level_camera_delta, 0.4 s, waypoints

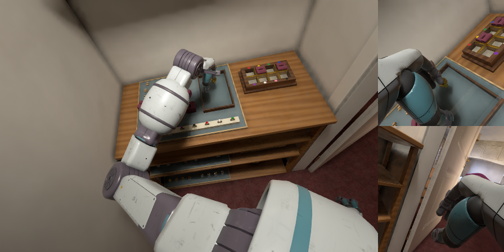R 462 980 150, 18 82 54, 57 -53 62, 30, tips 21 33 154, 30 83 155, 6 83 154. L -22 659 647, 4 100 4, -27 5 -96, 63, tips 22 -16 153, 30 -100 155, 6 -100 154. Base. Camera 1604, -15 83 53, 98 18 0

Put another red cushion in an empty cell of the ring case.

R500500500500500500500t500500500i500500500m500500500 L395565460499454502500t500500500i500500500m500500500 B500500500
